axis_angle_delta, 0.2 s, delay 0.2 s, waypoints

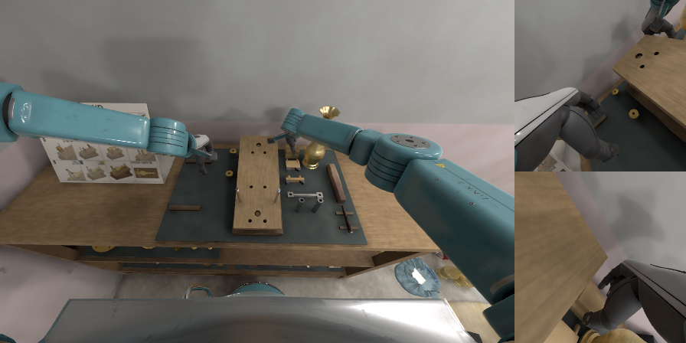R 665 -152 68, -1 -26 -97, 100 -2 0, 34, tips 15 13 124, 15 80 125, 6 44 74. L 498 166 153, 0 0 -100, -100 1 0, 60, tips 15 -9 124, 24 -84 125, 6 -84 125. Base. Head 0 52. Camera 128 0 580, 61 0 -79, 0 -100 0

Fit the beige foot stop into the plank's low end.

right position: -0.1 0.0 -2.6; gripper: 3.4; thumb: 0.0 -0.1 0.0; index: 0.0 0.0 0.0; middle: 0.0 0.0 -0.1
left position: 0.0 0.0 0.0; rotation: -0.63 -0.18 0.75 0.3; gripper: 5.9; thumb: 0.0 0.0 0.0; index: -0.1 0.1 0.0; middle: 0.0 0.0 0.0
base: 0.0 0.0 0.0
head: -0.2 -0.4
